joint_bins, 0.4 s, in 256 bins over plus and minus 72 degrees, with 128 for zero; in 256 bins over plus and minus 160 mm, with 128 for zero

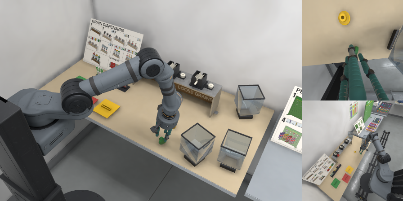R joints 61 -20 65 99 28 25 -110, 449 -323 65, 10 19 -98, 51 -85 -11, 40. Torso joints 861. Base. Camera -335 -767 1164, 61 40 -69, 54 -84 -1

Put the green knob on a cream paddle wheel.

130 126 138 122 137 125 119 81 128 128 128 128
